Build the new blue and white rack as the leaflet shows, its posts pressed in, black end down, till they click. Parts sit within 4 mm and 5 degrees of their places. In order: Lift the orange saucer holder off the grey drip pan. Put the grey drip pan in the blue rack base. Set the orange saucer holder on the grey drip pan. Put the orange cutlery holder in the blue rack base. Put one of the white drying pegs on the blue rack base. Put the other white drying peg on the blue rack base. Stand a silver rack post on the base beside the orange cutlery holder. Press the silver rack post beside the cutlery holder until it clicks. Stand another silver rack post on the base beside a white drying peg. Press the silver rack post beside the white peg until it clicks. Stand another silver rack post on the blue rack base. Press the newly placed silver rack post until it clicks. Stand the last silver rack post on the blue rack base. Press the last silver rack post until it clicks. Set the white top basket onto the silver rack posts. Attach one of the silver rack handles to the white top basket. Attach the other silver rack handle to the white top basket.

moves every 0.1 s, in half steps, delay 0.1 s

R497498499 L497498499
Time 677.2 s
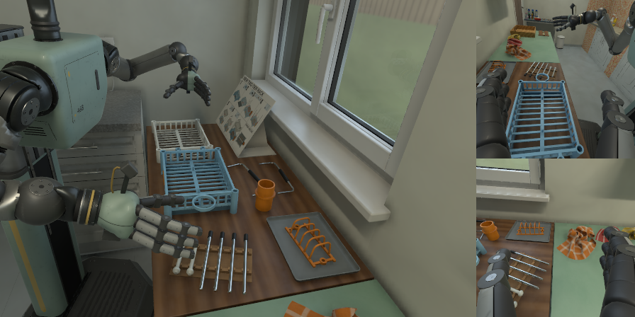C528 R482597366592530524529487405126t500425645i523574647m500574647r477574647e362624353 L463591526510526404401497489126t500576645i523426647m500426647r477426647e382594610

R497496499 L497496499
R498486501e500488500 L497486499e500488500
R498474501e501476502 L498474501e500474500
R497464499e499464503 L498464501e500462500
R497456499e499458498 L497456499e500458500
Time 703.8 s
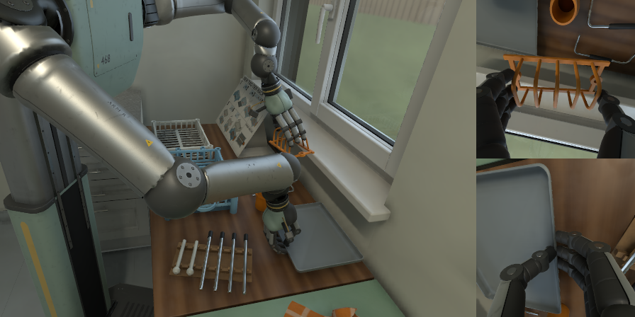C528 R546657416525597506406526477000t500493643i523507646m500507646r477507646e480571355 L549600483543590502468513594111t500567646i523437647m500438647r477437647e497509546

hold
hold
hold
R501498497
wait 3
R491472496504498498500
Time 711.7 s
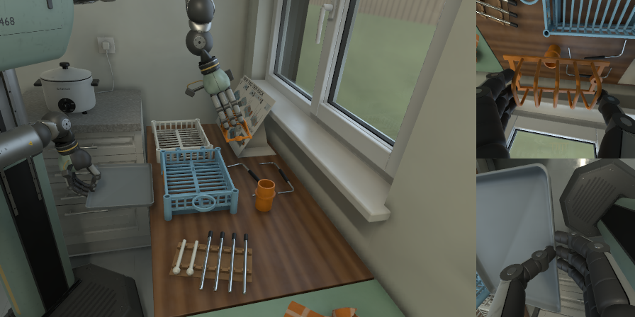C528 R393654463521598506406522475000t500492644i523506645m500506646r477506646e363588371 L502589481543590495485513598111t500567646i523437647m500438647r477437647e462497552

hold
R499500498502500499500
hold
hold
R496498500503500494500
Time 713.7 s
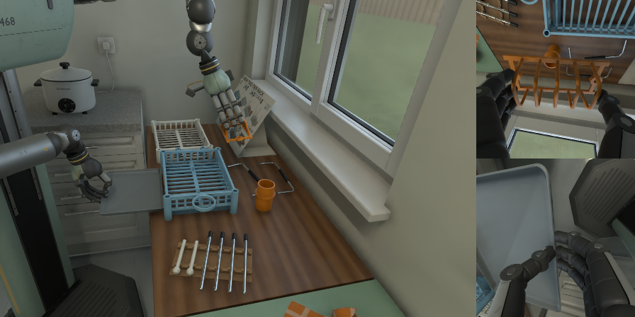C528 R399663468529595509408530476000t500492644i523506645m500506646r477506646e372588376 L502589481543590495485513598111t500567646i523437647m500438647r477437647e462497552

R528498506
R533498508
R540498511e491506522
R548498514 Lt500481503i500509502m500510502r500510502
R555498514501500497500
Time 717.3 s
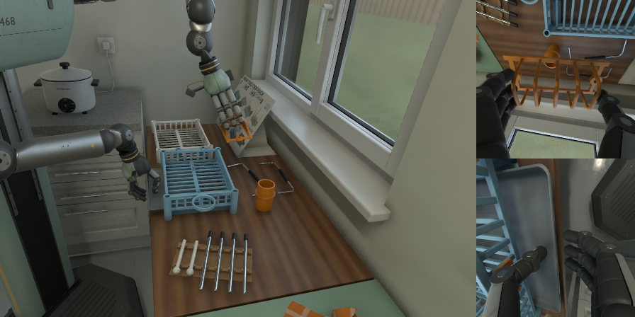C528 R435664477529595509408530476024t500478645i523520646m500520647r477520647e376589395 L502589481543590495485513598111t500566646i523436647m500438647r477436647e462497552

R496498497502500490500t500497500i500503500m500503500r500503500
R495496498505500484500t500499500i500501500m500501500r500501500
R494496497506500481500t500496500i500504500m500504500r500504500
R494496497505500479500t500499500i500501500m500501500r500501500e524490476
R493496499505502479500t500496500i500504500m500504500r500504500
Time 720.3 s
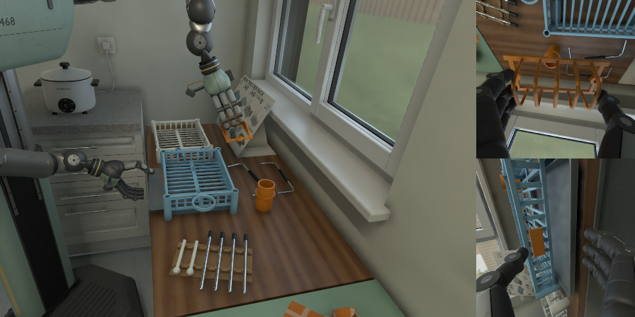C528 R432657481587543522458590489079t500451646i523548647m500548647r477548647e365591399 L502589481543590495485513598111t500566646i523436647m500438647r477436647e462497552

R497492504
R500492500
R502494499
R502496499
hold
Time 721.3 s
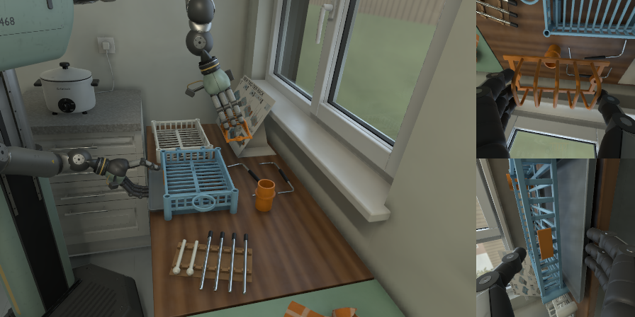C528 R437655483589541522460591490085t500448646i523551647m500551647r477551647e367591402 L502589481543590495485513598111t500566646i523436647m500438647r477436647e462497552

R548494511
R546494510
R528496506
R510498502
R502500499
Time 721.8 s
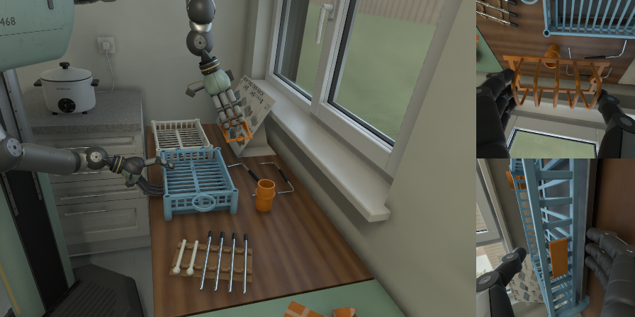C528 R448654485589541522460591490085t500448646i523551647m500551647r477551647e372589405 L502589481543590495485513598111t500566646i523436647m500438647r477436647e462497552

R499498498
hold
hold
R505500502500496500500
R513500502502492499500
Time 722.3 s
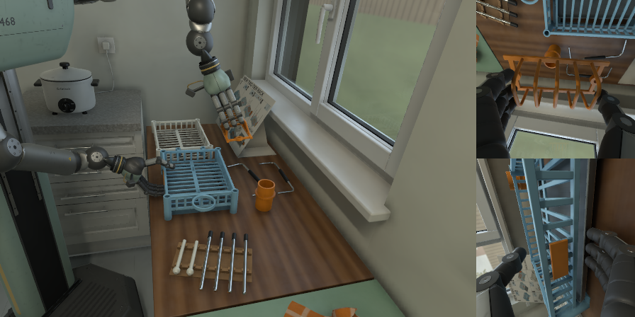C528 R449654485588541522460591490085t500448646i523551647m500551647r477551647e373589405 L502589481543590495485513598111t500566646i523436647m500438647r477436647e462497552

R517498502502492499500
R517498502500492500500
R511498503500494500500
hold
hold
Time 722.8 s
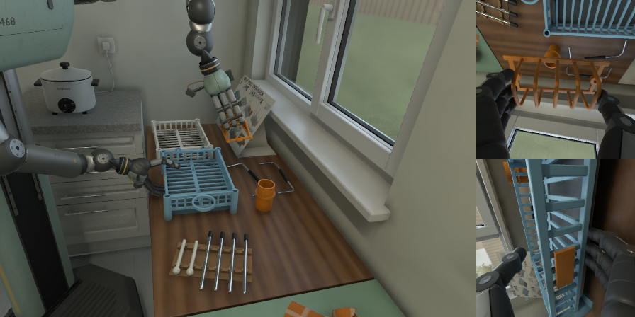C528 R453654486587541528461591488085t500448646i523551647m500551647r477551647e376589402 L502589481543590495485513598111t500566646i523436647m500438647r477436647e462497552

hold
R473498491 L480522506501500502500
R444498484t500503500i500499500m500499500r500499500 L465550511502498504500
R424498479504502503500t500506500i500495500m500495500r500496500 L451570519504496507500
R417496475507504505500t500510500i500492500m500492500r500492500e468508469 L446578521504496507500
R409492464514504509500t500510500i500489500m500489500r500489500e466508452 L440584524505496509500
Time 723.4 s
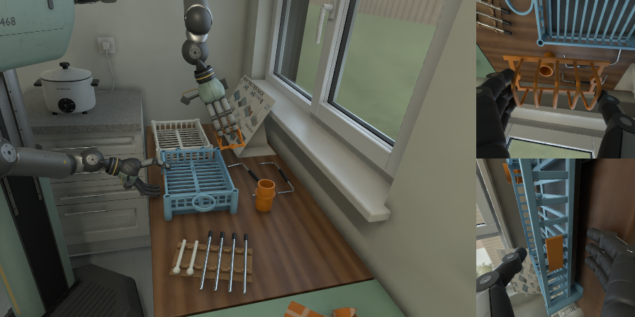C528 R443654484587541528460591489082t500450645i523550647m500550647r477550647e372590398 L496598483540592497483511598111t500566646i523436647m500438647r477436647e462502552

R407486451518506513500i500488500m500488500r500489500e464504431 L439582525506496511500
R418480432526504520500i500488500m500488500r500489500 L436580524506496512500
R433474420533502525500t500504500i500488500m500488500r500488500 L436578524506496511500e502536495
R458470407536502531500t500506500i500488500m500488500r500488500 L440580524506496511500e501538493
R478468397539504536500t500509500i500488500m500488500r500488500 L448584522505496509500e498546492
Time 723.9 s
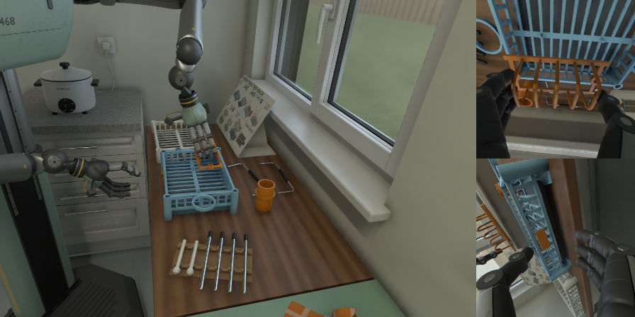C528 R421650470581548534446584508057t500459646i523534647m500534647r477535647e363589376 L480621491531595503479504598111t500566646i523436647m500438647r477436647e462512551

R501466394539508541500t500511500i500493500m500494500r500489500 L467580515504496507500e501544488
R515464395536512544500t500512500i500495500m500494500r500494500 L483570507e503536485
R523466398533518546500t500506500i500499500m500499500r500499500 L494538501499500503500
R527468400528522546500t500512496i500492498m500491498r500493498 L496510500
R529468404525528548500t500503499i500498500m500498500r500498500
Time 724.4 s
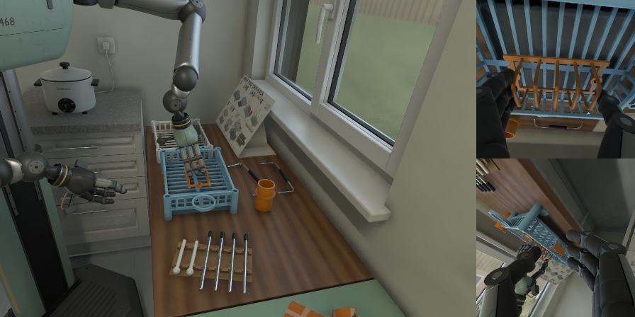C528 R421641442564562546423550539033t500472646i523524647m500523647r477523647e365570338 L472640494525597506476500597111t500566646i523436647m500438647r477436647e463522548

R532468409522534547500t500503500m500499500r500499500
R533468411520540548500t500512497i500495499m500495499r500495499 L498498501
R531468416519542546500t500500501i500501500m500501500r500501500e512426458
R530466419517546545500t500500501i500501500e514432466
R527464423516548544500e513440473
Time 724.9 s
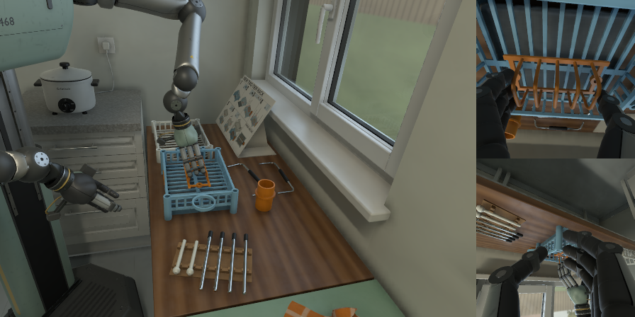C528 R428633417548577542429505571019t500481643i523518646m500518646r477518646e365547320 L472640494525597506476500597111t500566646i523436647m500438647r477436647e463522548

R521464424516552544500t500498501e509448478
R519462425518554543500e506450481
R518458423519556540500
R516456422519556540500
R510452416520558539500
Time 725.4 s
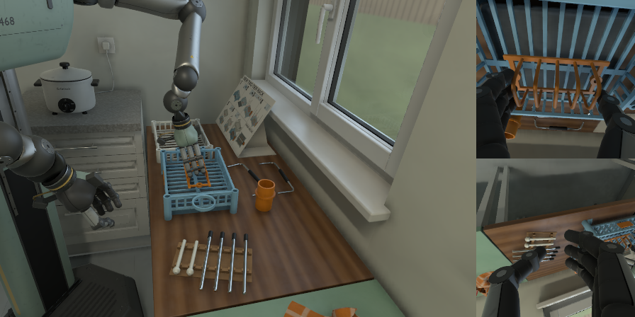C528 R434623396535586536475472593025t500477645i523521646m500520646r477521646e365533314 L472640494525597506476500597111t500566646i523436647m500438647r477436647e462522548

R508452410521554536500
R502458418521544532500
R500466430519534524500
R498480461511518512500
R498492488
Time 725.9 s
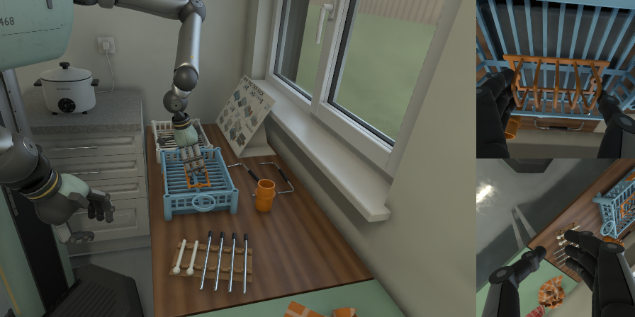C528 R435611374525588539527455585025t500477645i523521646m500520646r477521646e357522310 L472640494525597506476500597111t500566646i523436647m500438647r477436647e462522548

R498498501500500500500
hold
hold
hold
R499500503
hold
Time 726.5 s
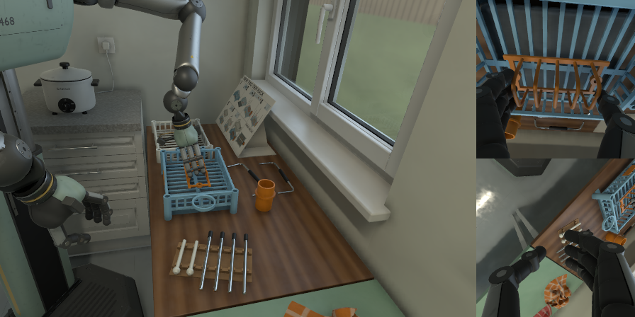C528 R435610372524588540529454584025t500477645i523521646m500520646r477521646e356521310 L472640494525597506476500597111t500566646i523436647m500438647r477436647e463522548

hold
hold
L496504502502500499500
R496500502 L496510502503502501500
L496512502
L498512501
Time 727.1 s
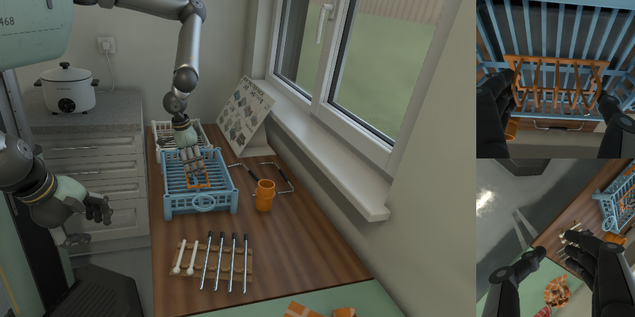C528 R435611373525588540529454584025t500477645i523521646m500520646r477521646e356521310 L472641494525597507477499597111t500566646i523436647m500438647r477436647e463523547

R498498501 L498512501t500481503i500508501
L498512501
L498512501
L498510501
L498508501
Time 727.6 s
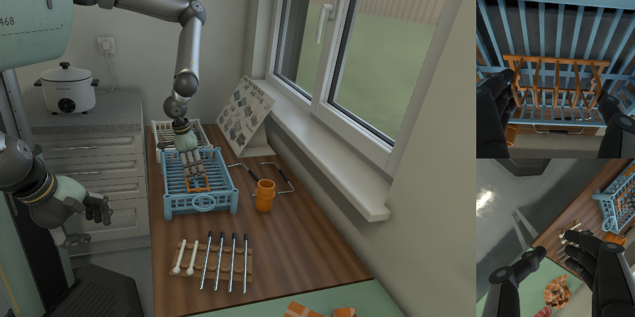C528 R435611373524588540529454584025t500477645i523521646m500520646r477521646e356521310 L472645494524597507477499597111t500566646i523436647m500438647r477436647e463525546

L498506501
hold
L498500501
hold
hold
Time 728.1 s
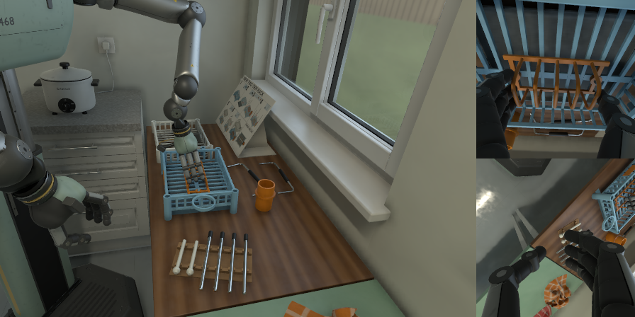C528 R435611372524588540529454584025t500477645i523521646m500520646r477521646e356521310 L472646494524597507477499597111t500566646i523436647m500438647r477436647e463526546

Lt500485502i500507501m500508501r500508501
Lt500495501i500502500m500503500r500503500
Lt500501500i500499500m500499500r500499500
hold
Lt500501500i500499500
Li500499500m500499500r500499500
Lt500502500i500497500m500497500r500497500
Lt500506500i500493500m500492500r500494500
Lt500508500i500492500m500491500r500493500
Lt500505500r500495500
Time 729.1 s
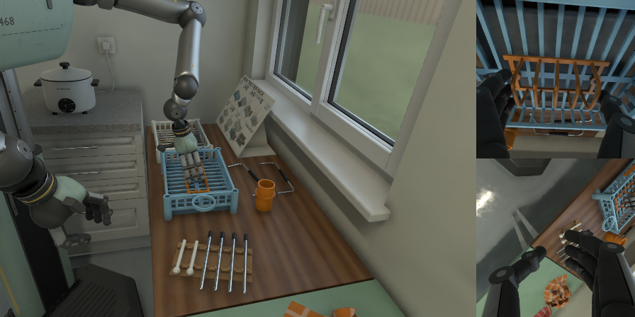C528 R435611372524588540529454584025t500477645i523521646m500520646r477521646e356521310 L472646494524597507477499597121t500571645i523431646m500432647r477432646e463526546

Lr500497500
hold
hold
hold
L492474497
L487448496t500498500i500503500m500502500r500503500
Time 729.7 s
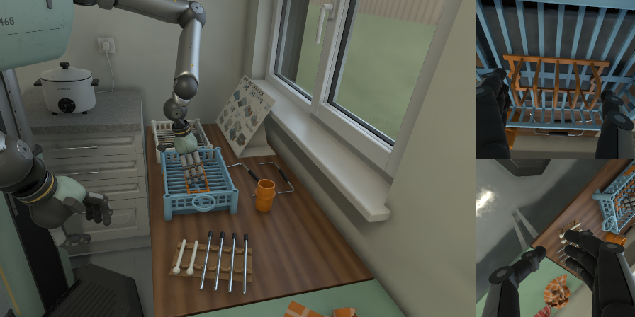C528 R435611372524588540529454584025t500477645i523521646m500520646r477521646e356521310 L472646494524597507477499597126t500576645i523425646m500426646r477426646e463526546

L487438496t500495500i500506500m500506500r500506500e505468504
L491440496502502499500t500492500i500509500m500509500r500509500
L515456490501504497500t500490500i500510500m500510500r500510500
L542474485501504497500t500490500i500511500m500510500r500511500
L572492478501506497500t500491500i500511500m500511500r500511500
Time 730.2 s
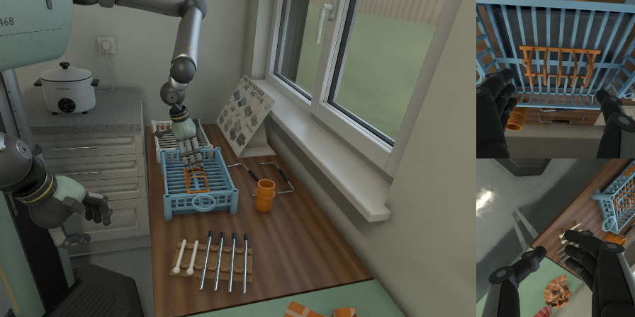C528 R435611372525588540529454584025t500477645i523521646m500520646r477521646e356521310 L473632492526596507479499598113t500567645i523436647m500436647r477437647e463519548

L593500472501508497500t500493500i500511500m500511500r500511500e517494468
L602502470498508496500t500494499i500511500m500511500r500510500e518492461
L601498468497506495500t500494499i500505500m500504500r500505500
L600494466499506494500t500493499i500504500m500505500r500504500
L598490467501508493500t500494500i500501500m500500499r500501500
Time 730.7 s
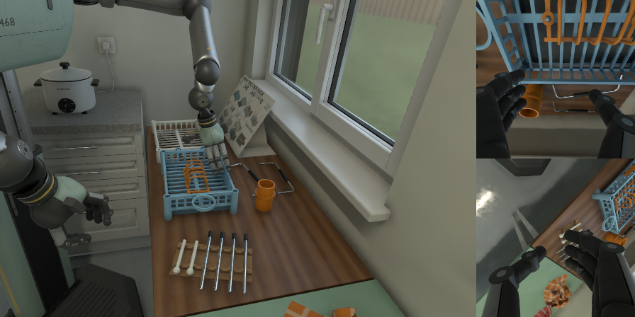C528 R435611372524588540529454584025t500477645i523521646m500520646r477521646e356522310 L498632484529596505485500599090t500557645i523450646m500449647r477450647e467517540

L599486469501508493500t500499501i500504500m500504500r500504500e517498451
L597484470500508491500t500501500i500501500m500501500r500501500e516496449
L592488473500508491500t500498500i500501500m500501500r500501500e514498452
L578500480501508493500i500501500m500501500r500501500e510508454
L555520489499506494500t500490500i500504500m500505500r500504500
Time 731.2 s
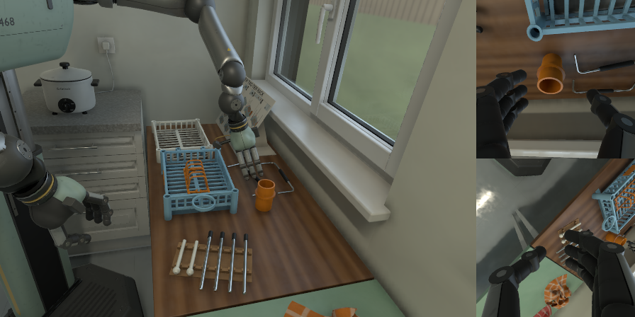C528 R435611372525588540529454584025t500477645i523521646m500520646r477521646e356521310 L525630475535593503492500600084t500554645i523452646m500452647r477452647e471516528

L533534499t500498500i500499500m500501500r500499500
L515526503499502498500t500498500i500499500m500499500r500499500
L504508503
hold
hold
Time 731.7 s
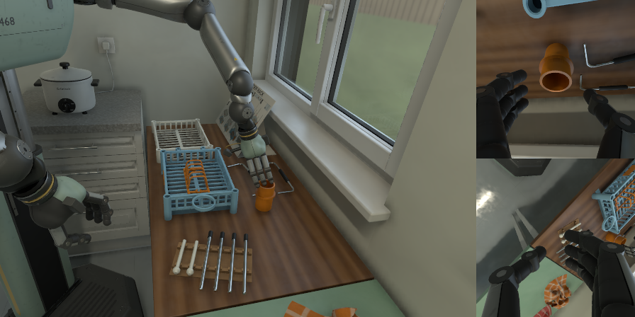C528 R435611372524588540529454584025t500477645i523521646m500520646r477521646e356521310 L532635474537593502495500600080t500550645i523452646m500452647r477452647e472521522

L505522502
L513546504t500499500i500502500m500502500r500502500
L514550506t500496500i500505500m500505500r500505500
L514538502499500498500
L510526502t500496500i500505500m500505500r500505500
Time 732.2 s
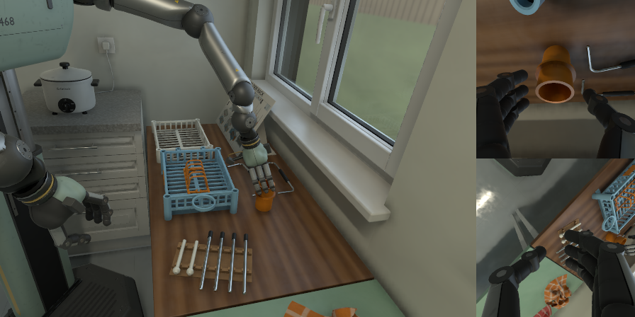C528 R435611372524588540529454584025t500477645i523521646m500520646r477521646e356521310 L534644475537593502495500600076t500548645i523455646m500454646r477455647e471526518

L505518502i500504500m500505500r500504500
L502508504t500498500
L499502503t500498500r500502500
Lt500501500m500501500r500501500
Lt500496500i500502500m500502500r500502500
Lt500499500
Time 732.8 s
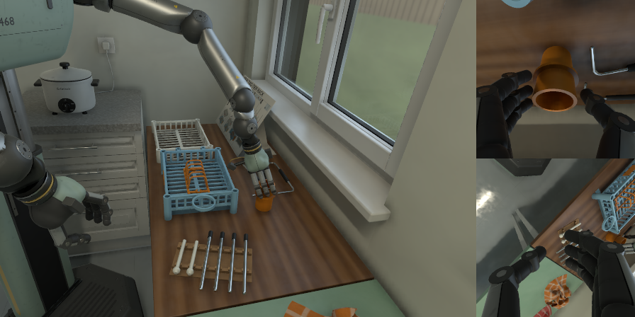C528 R435611372524588540529454584025t500477645i523521646m500520646r477521646e356521310 L536647475538593502495500600066t500544645i523460646m500460646r477460647e471530515

Lt500496500i500505500m500505500r500505500
Lt500495500i500505500m500505500r500505500
Li500505500m500505500r500505500
Lt500495500i500505500m500505500r500505500
Lt500495500i500505500m500505500r500505500
Lt500500499i500505500m500501500r500505500
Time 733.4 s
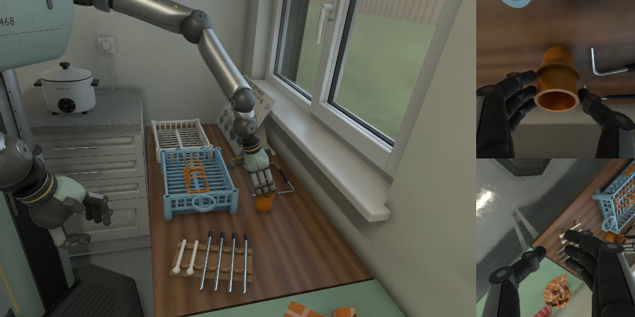C528 R435611372524588540529454584025t500477645i523521646m500520646r477521646e356521310 L536647475538593502495500600056t500540645i523466647m500466647r477466647e471530516

Li500505500r500505500
Li500505500r500505500
Li500505500r500505500
Li500505500r500505500
Li500505500r500505500
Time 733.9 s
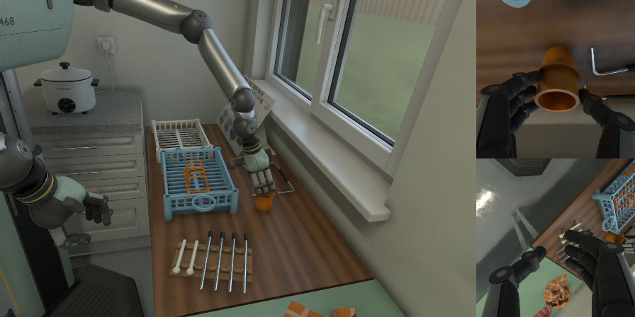C528 R435611372524588540529454584025t500477645i523521646m500520646r477521646e356521310 L536647475538593502495500600057t500540645i523473647m500466647r477473647e471530516

Li500501500r500505500
Lt500496501i500501500m500502500r500501500
Lt500489499i500504499m500505499r500503499
Lt500483498i500507498m500508499r500506498
Lt500482497i500508498m500508499r500508498
Lt500482497i500510498m500510499r500510498
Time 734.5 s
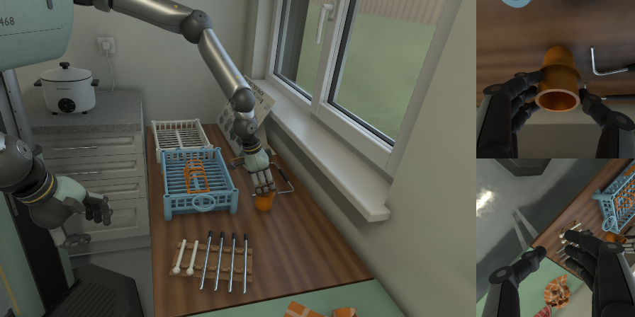C528 R435611372524588540529454584025t500477645i523521646m500520646r477521646e356521310 L536647475538593502495500600054t500539645i523475647m500467646r477475647e471530516

Lm500510498r500510497
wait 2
L498470501
L496442500e511460512
L489422492
L473418483
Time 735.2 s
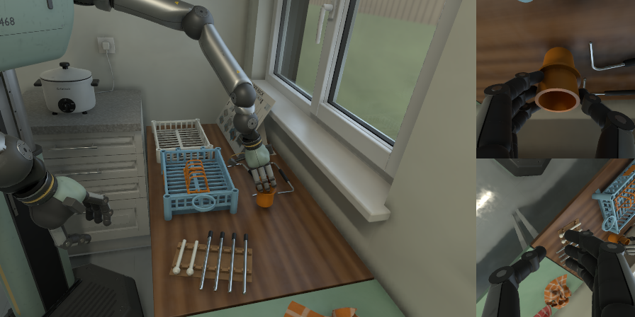C528 R435611372524588540529454584025t500477645i523521646m500520646r477521646e356521310 L536641474538593502495500600053t500538645i523475647m500468647r477475647e472526518

L454418468500502500500
L436428454
L423440448e505466493
L412450444e506472481
L405460448e506480477
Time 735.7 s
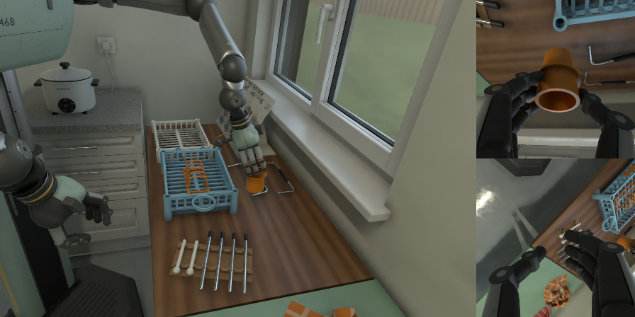C528 R435611373524588540529454584025t500477645i523521646m500520646r477521646e356521310 L523622465538592501496501600053t500538645i523475647m500468647r477475647e473513522

L404468450501502502500
L399474453
L396484457
L406500466
L421516473e503512453
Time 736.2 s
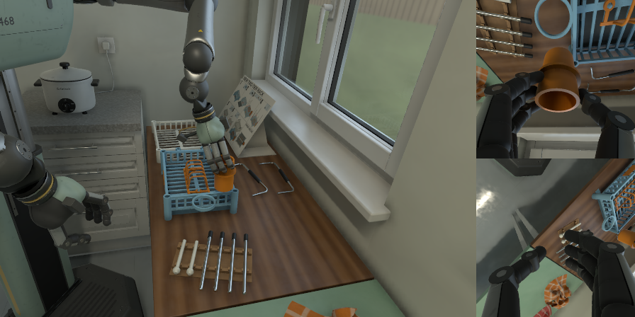C528 R435611372524588540529454584025t500477645i523521646m500520646r477521646e356521310 L497614452538592501497500600053t500538645i523475647m500468647r477475647e474511515

L451534487e499522462
L476542497
L492530502501500502500
hold
hold
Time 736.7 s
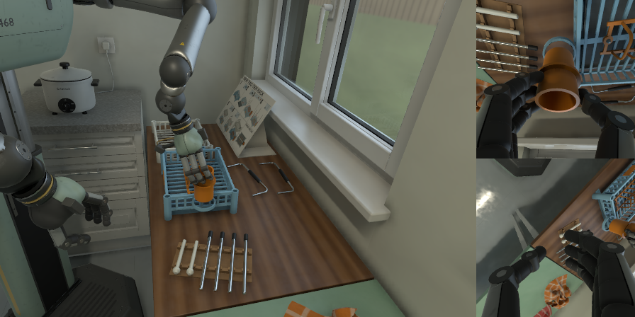C528 R435611372524588540529454584025t500477645i523521646m500520646r477521646e356522310 L485622448538593501497500600053t500538645i523475647m500468647r477475647e474516507

hold
L498504505498500501500
L500510509496502502500
L500512509496502502500
L500510504
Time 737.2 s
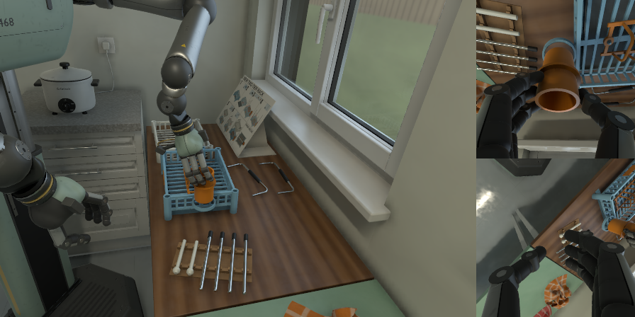C528 R435611372525588540529454584025t500477645i523521646m500520646r477521646e356522310 L485623448537593500497501600053t500538645i523475647m500468647r477475647e474517509

L499510503
L498514501
L498524501
L498534501
L497538504
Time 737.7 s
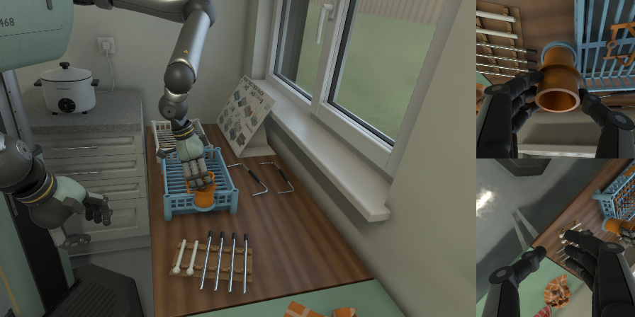C528 R435611372525588540529454584025t500477645i523521646m500520646r477521646e356522310 L485627448536593499498502600053t500538645i523475647m500468647r477475647e473520509

L499538503
L499538503
L499534503e495518491
L496524502e498510492
L498512501
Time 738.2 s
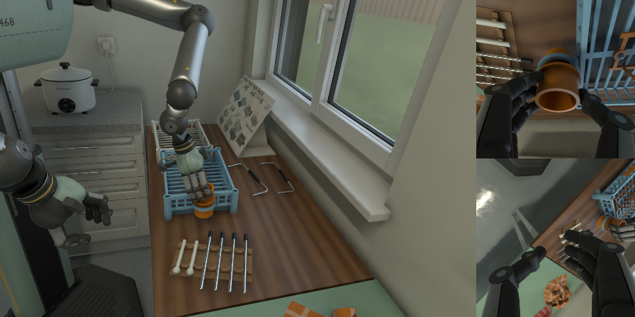C528 R435611372525588540529454584025t500477645i523521646m500520646r477521646e356521310 L485638448536593500498501600053t500538645i523475647m500468647r477475647e472526508

L499504503
hold
hold
hold
Lt500487498i500507498m500507499r500507499
Lt500495500i500502500m500502500r500502500
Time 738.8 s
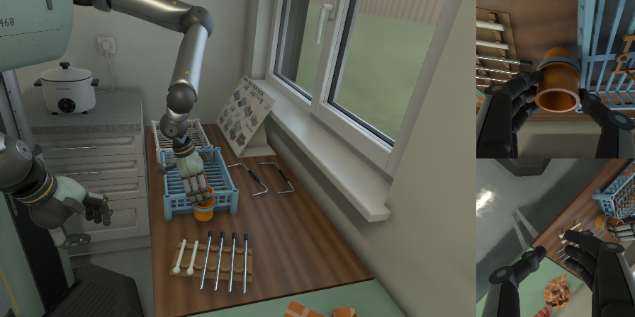C528 R435611372525588540529454584025t500477645i523521646m500520646r477521646e356522310 L485640448536593499498502600053t500538645i523475647m500468647r477475647e472527507

Lt500501500i500499500m500499500r500499500
hold
Lt500501500i500499500m500499500r500499500
Li500499500m500499500
Lt500503500i500497500m500497500r500497500
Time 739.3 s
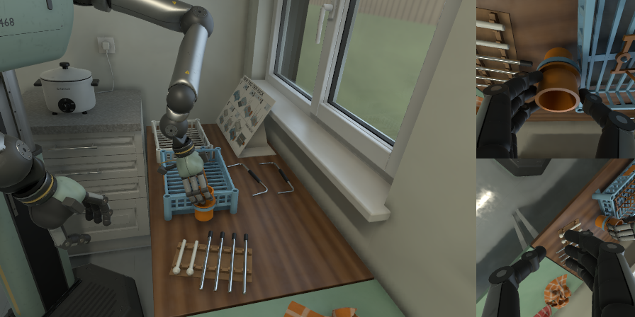C528 R435611372525588540529454584025t500477645i523521646m500520646r477521646e356522310 L485640448536593499498502600057t500541645i523474647m500466647r477474647e472527507

Lt500507500i500491500m500494500r500491500
Lt500510500i500485500m500491500r500484500
Lt500507500i500486500m500493500
Lt500503500
Lt500499500
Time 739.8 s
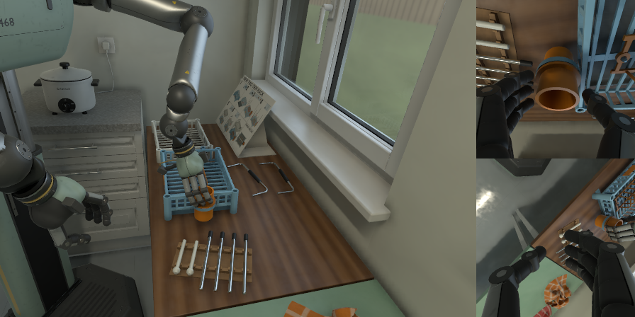C528 R435611372525588540529454584025t500477645i523521646m500520646r477521646e356522310 L485640448536593499498502600073t500548645i523460647m500458647r477460647e472527507

Lt500498500
Lt500497500
Lt500497500
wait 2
L488474502
L477448503497498499500t500499500i500501500m500502500r500501500
L471438497492490497500t500495500i500505500m500505500r500505500
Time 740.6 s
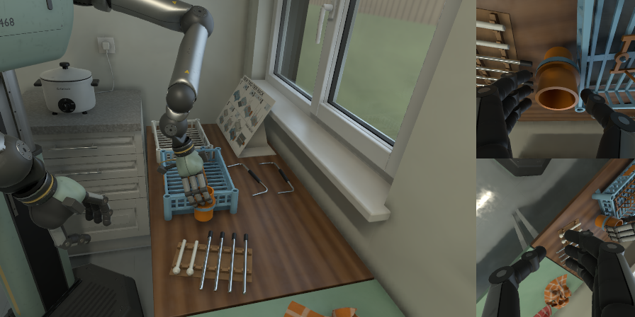C528 R435611372524588540529454584025t500477645i523521646m500520646r477521646e356522310 L484638448536593499498501600070t500545645i523457647m500457647r477457647e472526508

L471446488487482496500t500492500i500508500m500509500r500508500
L473466474476476492500t500489500i500511500m500511500r500511500e500496500
L473488457467470488500t500488500i500512500m500512500r500512500
L472512442460468485500t500488500i500512500m500512500r500512500
L473530431459468485500t500488500i500512500m500512500r500512500
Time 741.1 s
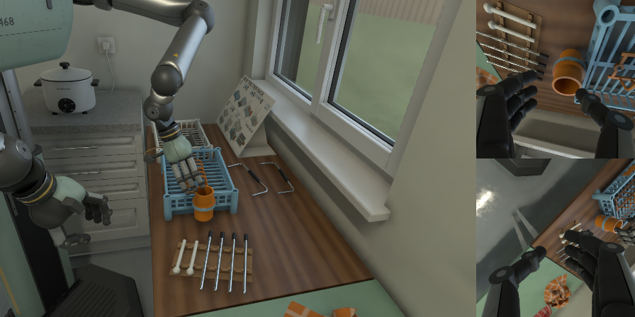C528 R435611372525588540529454584025t500477645i523521646m500520646r477521646e356521310 L478627442543590490481520596051t500536645i523467647m500468647r477467647e473524509

L473540422456464489500t500488500i500512500m500511500r500512500e476570467
L471546414456458494500t500492500i500506500m500506500r500506500e471574452
L471544414463452503500t500494499i500505499m500505499r500505499e462582448
L474538419469446514500t500497499i500503499m500502499e452588451
L479528439478446523500t500493498i500505499m500504499r500505499e447582460
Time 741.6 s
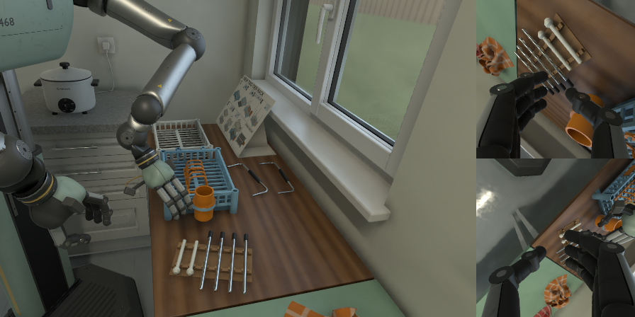C528 R435611372525588540529454584025t500477645i523521646m500520646r477521646e356521310 L471637420555580477452553569024t500523645i523481647m500481647r477481647e465544500

L486516460488450529500t500497500i500501500m500501500r500501500e448570464
L493508479493452531500t500495498i500502499m500502499r500502499e454552463
L497508490498454530500t500500501i500499501m500499501r500499501
L503512496498456530500i500499500r500499500
L506520499497458529500m500499501
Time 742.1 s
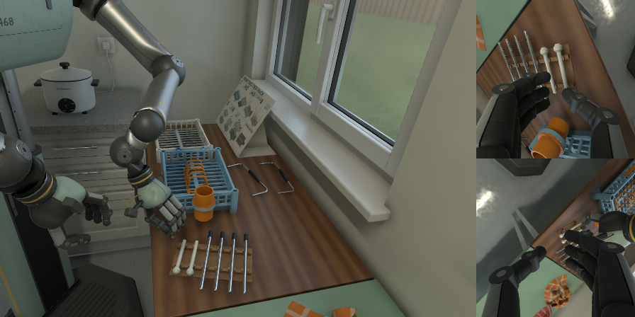C528 R435611372525588540529454584025t500477645i523521646m500520646r477521646e356521310 L467643410541591491415542531016t500518644i523484646m500484646r477484646e452561489

L513536502497464520500i500499500
L513544504496476509500
L509530504497488504500
hold
hold
